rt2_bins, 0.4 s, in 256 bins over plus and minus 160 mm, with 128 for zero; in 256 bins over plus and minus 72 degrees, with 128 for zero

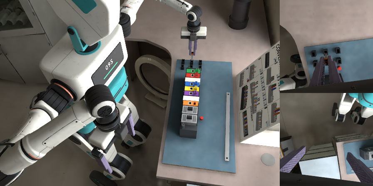R 360 -275 412, 0 0 -100, 0 100 0, 128. L 297 517 104, 1 0 -100, 95 32 1, 11. Base. Camera 658 -513 1138, -38 50 -78, 87 48 -11

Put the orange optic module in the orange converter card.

0 128 128 128 128 128 128 0 146 87 183 128 128 128 255 128 128 128
